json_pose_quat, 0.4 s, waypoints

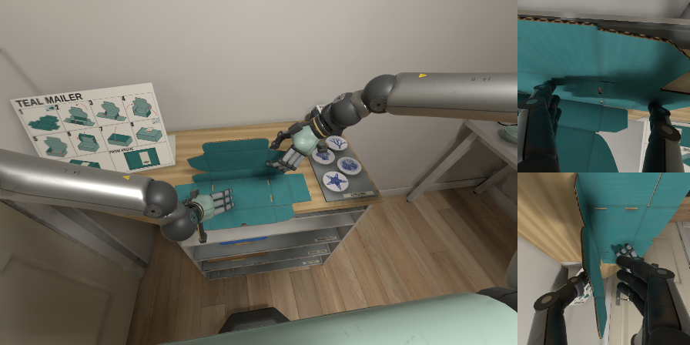R 553 -119 165, 15 68 -72, -99 4 -17, 39, tips 0 -29 145, 23 27 146, 0 27 146, -23 27 146. L 518 103 24, 69 -13 -71, 9 99 -9, 126, tips 0 77 144, 23 -76 146, 0 -74 147, -23 -74 147. Base. Head -8 50. Camera 128 -12 609, 64 -9 -77, -14 -99 0
{"right": {"position": [0.553, -0.119, 0.165], "rotation": [0.318, -0.663, 0.649, 0.197], "gripper": 0.039, "thumb": [0.000, -0.029, 0.145], "index": [0.023, 0.027, 0.146], "middle": [0.000, 0.027, 0.146], "ring": [-0.023, 0.027, 0.146]}, "left": {"position": [0.518, 0.103, 0.024], "rotation": [0.377, 0.022, 0.924, -0.060], "gripper": 0.126, "thumb": [0.000, 0.077, 0.144], "index": [0.023, -0.076, 0.146], "middle": [0.000, -0.074, 0.147], "ring": [-0.023, -0.074, 0.147]}, "base": [0.000, 0.000, 0.000], "head": [-0.141, 0.871]}

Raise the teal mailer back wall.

{"right": {"position": [0.494, -0.125, 0.142], "rotation": [0.268, -0.755, 0.572, 0.176], "gripper": 0.037, "thumb": [0.000, -0.028, 0.145], "index": [0.023, 0.028, 0.146], "middle": [0.000, 0.028, 0.146], "ring": [-0.023, 0.028, 0.146]}, "left": {"position": [0.518, 0.102, 0.015], "rotation": [0.374, 0.025, 0.925, -0.062], "gripper": 0.118, "thumb": [0.000, 0.069, 0.147], "index": [0.023, -0.067, 0.149], "ring": [-0.023, -0.074, 0.146]}, "head": [-0.140, 0.871]}
